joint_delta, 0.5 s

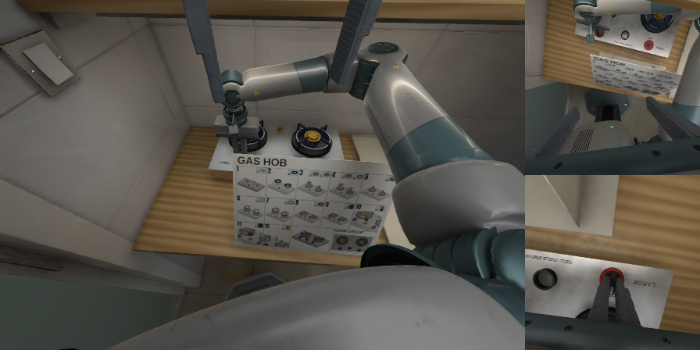R joints 93 25 -97 105 -89 83 102, 566 -65 101, 0 1 -100, 37 93 1, 11. L joints 130 2 -69 99 -46 101 -71, 310 -94 495, -1 -1 -100, 0 -100 1, 128. Torso joints 667. Base. Camera 128 -21 583, 57 -16 -80, -27 -96 0

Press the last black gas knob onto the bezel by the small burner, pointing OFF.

R505502504500507504497512 L499500500500500500500500 B500500500
